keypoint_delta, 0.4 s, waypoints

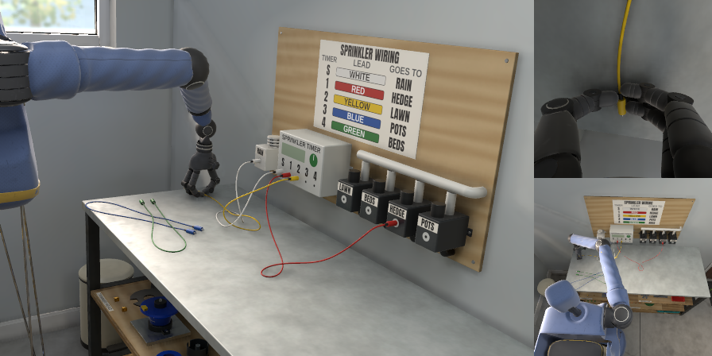R -211 701 2187, -5 100 6, -75 0 -66, 6, tips 0 -19 159, 15 5 160, -15 15 161. Base. Camera 1583, 2 27 96, 100 -6 0

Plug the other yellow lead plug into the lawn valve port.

R500502500496500497505500505t500520488i500487491m500484491 B500500500
